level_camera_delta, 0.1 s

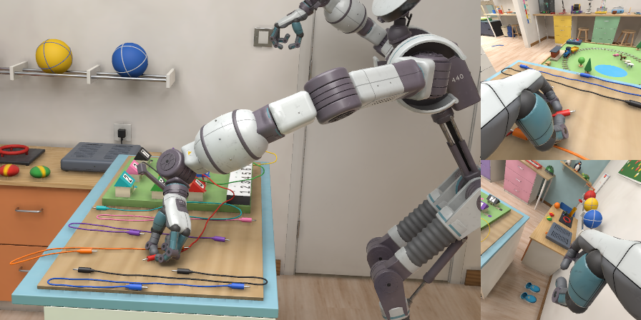R 197 287 2584, 0 100 -1, -99 1 10, 8, tips 24 38 133, 27 78 136, 8 54 93. L -176 680 1409, -39 88 -28, -60 -1 80, 0, tips 24 -44 133, 27 -72 135, 8 -54 87. Base. Camera 688, 1 28 96, 100 -5 0

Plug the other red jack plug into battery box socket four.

R500500500500500500499t500501499i500500500m500500499 L500500500t500497499i500503499m500500496 B500500500
